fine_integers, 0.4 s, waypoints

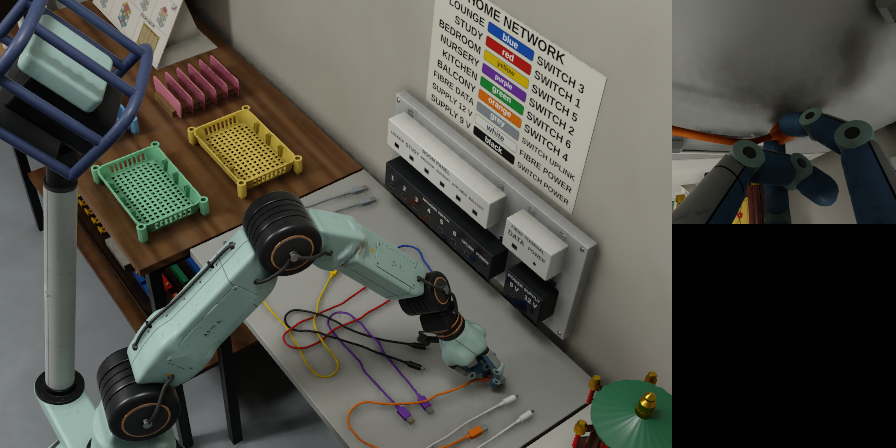R 574 -214 22, 39 -41 -83, 91 2 42, 18, tips 0 29 103, 9 0 143, -13 -2 143. Base. Camera -269 -919 1465, 40 59 -70, 83 -56 1
57429,-21430,2193,18668,17256,42,1793,0,2871,10275,907,-11,14260,-1301,-166,14271,0,0,0

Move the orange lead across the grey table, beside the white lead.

57658,-21460,1997,18638,17212,106,1560,0,2785,10126,-1161,-474,12932,545,-331,13320,-22,25,0
